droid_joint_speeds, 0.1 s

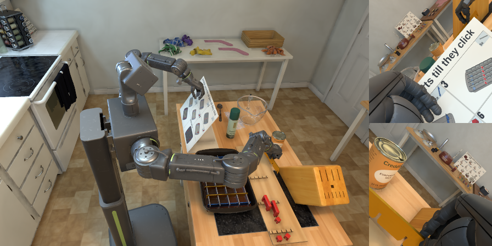R joints 95 33 -109 76 56 -50 67, 695 -181 1024, 12 -1 -99, 99 -8 12, 0, tips 13 36 104, 20 45 105, 5 45 105, -9 34 48, -18 34 44. L joints 140 75 -123 130 89 -59 33, 442 228 1173, 5 -3 -100, -90 43 -6, 9, tips 13 -29 104, 20 -50 106, 5 -50 105, -8 -33 55, -18 -33 50. Torso joints 783. Base. Camera -1 -769 1894, 27 72 -64, 94 -33 3

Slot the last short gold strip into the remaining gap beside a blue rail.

[0.04, 0.33, 0.01, 0.53, 0.12, 0.31, -0.54, 1.00, 0.000, 0.000, 0.000, 0.000, 0.000, 0.000, 0.000, 0.000, 0.000, 0.000, 0.000, 0.000, 0.000, 0.000, 0.000, 0.00, 0.00, 0.00, 0.00, 0.00, 0.00, 0.00, 0.89, 0.000, 0.000, 0.000, 0.000, 0.000, 0.000, 0.000, 0.000, 0.000, 0.000, 0.000, 0.000, 0.000, 0.000, 0.000, 0.000, 0.000, 0.000, 0.00]
